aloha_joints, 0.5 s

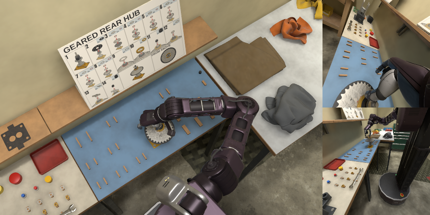R joints 40 65 -44 131 68 -66 12, 407 -157 963, 0 0 -100, 70 71 0, 35, tips 13 7 104, 13 72 105, 5 36 62, -9 34 55, -18 33 50. Torso joints 685. Base. Camera 16 119 2256, 30 -26 -92, -67 -74 -1
[0.701, 1.127, -0.763, 2.286, 1.179, -1.148, 0.205, 0.43, 0.013, 0.007, 0.104, 0.013, 0.072, 0.105, 0.005, 0.036, 0.062, -0.009, 0.034, 0.055, -0.018, 0.033, 0.050, 0.685, 0.000, 0.000, 0.000]

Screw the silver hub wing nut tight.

[0.716, 1.137, -0.744, 2.143, 1.238, -1.120, 0.105, 0.43, 0.012, 0.008, 0.105, 0.013, 0.072, 0.105, 0.005, 0.036, 0.063, -0.009, 0.034, 0.055, -0.018, 0.033, 0.050, 0.685, 0.000, 0.000, 0.000]
